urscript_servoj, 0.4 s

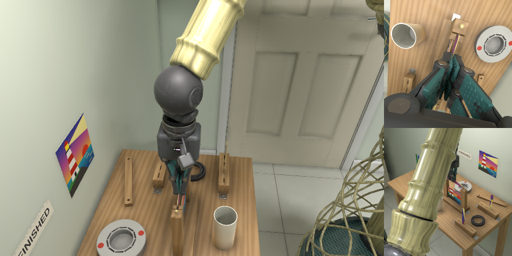R joints 132 5 18 94 -24 -43 145, 799 -107 197, 0 0 -100, 88 -47 0, 1. Torso joints 643. Base. Camera 952 330 691, -30 -74 -60, -93 38 0
servoj([2.3104, 0.0868, 0.3130, 1.6382, -0.4245, -0.7495, 2.5273])
rq_move(253)
set_torso([0.643])
set_base([0.000, 0.000, 0.0000])

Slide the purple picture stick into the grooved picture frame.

servoj([2.2926, 0.0832, 0.3080, 1.6362, -0.4265, -0.7331, 2.5188])
rq_move(255)
set_base([0.000, 0.000, 0.0002])
